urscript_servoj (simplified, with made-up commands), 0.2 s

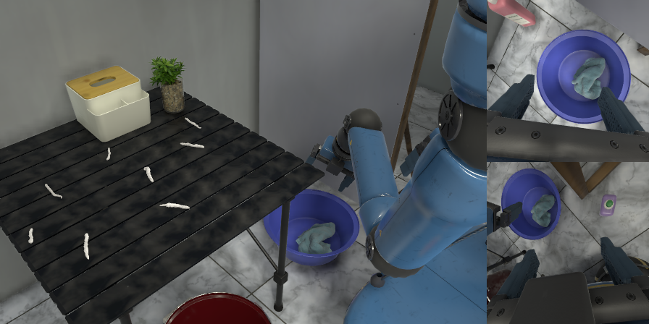R joints -10 -22 145 0 -101 35, 346 -169 340, 37 7 -93, -38 -90 -22, 94. L joints -36 16 87 -13 -83 157, 539 -49 249, 41 -1 -91, -77 -53 -34, 94. Torso joints 92. Camera -81 632 984, 65 -45 -61, -57 -82 0
right: servoj([-0.1717, -0.3806, 2.5246, 0.0016, -1.7599, 0.6083])
right: rq_move(0)
left: servoj([-0.6202, 0.2754, 1.5236, -0.2331, -1.4481, 2.7399])
left: rq_move(0)
set_torso([0.092])

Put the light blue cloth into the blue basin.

left: servoj([-0.6208, 0.2800, 1.5248, -0.2345, -1.4545, 2.7391])
